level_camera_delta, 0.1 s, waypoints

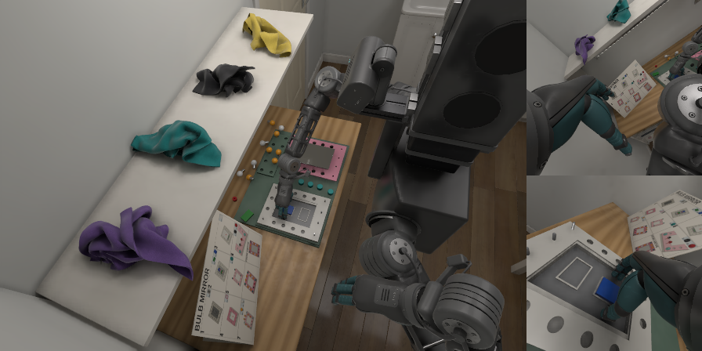R -29 1216 603, 0 100 -1, -35 -1 -94, 70, tips 15 4 124, 24 89 125, 7 89 125, -10 40 66. L 140 675 120, 0 100 0, 93 0 -36, 96, tips 15 12 123, 21 -106 124, 4 -106 125, -13 -107 122. Base. Camera 1250, -9 84 54, 99 11 0

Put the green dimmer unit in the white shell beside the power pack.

R493474500500500500501t500500500i500501500m500500500r500500500 L500501500 B500499500
